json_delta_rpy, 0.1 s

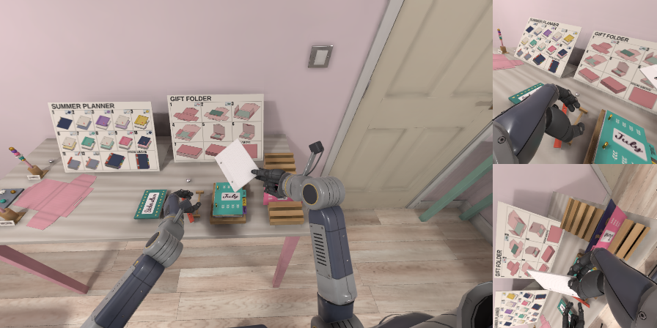R 529 -72 212, 54 82 -18, 45 -46 -77, 0, tips 15 40 124, 24 53 125, 4 53 125, -10 43 56, -22 42 51. L 534 145 82, 60 -48 -64, -70 -70 -13, 30, tips 15 -24 124, 24 -69 125, 7 -70 125, -10 -40 66, -21 -39 60. Base. Camera 114 -6 664, 71 -6 -70, -8 -100 0

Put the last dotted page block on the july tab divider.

{"right": {"position": {"x": -4.0, "y": 9.7, "z": -5.1}, "rotation": {"roll": 2.3, "pitch": 1.9, "yaw": -2.6}}}
